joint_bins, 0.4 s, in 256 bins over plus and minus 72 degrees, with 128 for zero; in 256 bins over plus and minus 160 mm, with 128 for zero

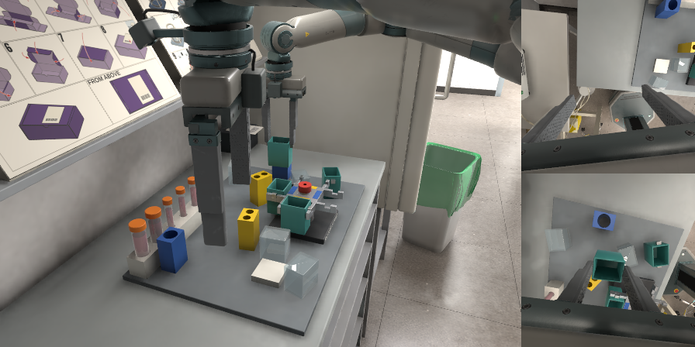R joints 106 52 -110 89 -79 84 -46, 646 -395 1074, -2 1 -100, -99 17 2, 57. L joints 122 33 -112 90 -63 88 -129, 635 203 1231, 0 0 -100, 0 -100 0, 128. Torso joints 785. Base. Camera 523 620 1484, 15 -88 -45, -99 -16 -2

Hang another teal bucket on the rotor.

132 129 130 151 132 130 155 99 128 128 128 128 128 128 128 255 128 128 128 128
